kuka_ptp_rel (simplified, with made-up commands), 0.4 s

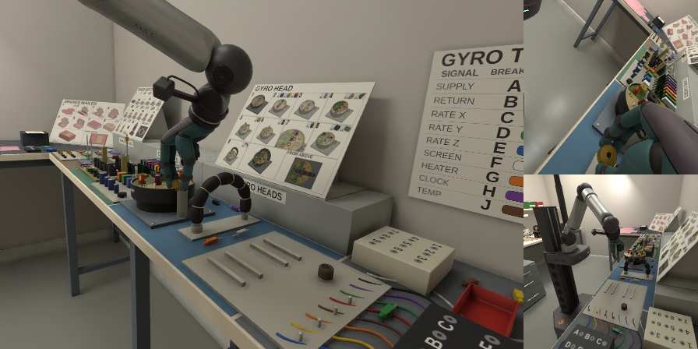R joints 0 34 -37 92 47 90 -143, 464 -96 934, 1 0 -100, -7 100 0, 16, tips 15 30 124, 24 61 126, 6 62 125, -10 43 56, -22 42 50. Torso joints 602. Base. Camera 165 -587 1081, 72 66 -21, 68 -73 7

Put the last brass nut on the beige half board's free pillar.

PTP_REL {A1 -8.03, A2 1.53, A3 5.53, A4 -5.87, A5 -5.14, A6 4.00, A7 -3.81}
GRIP(1.7)
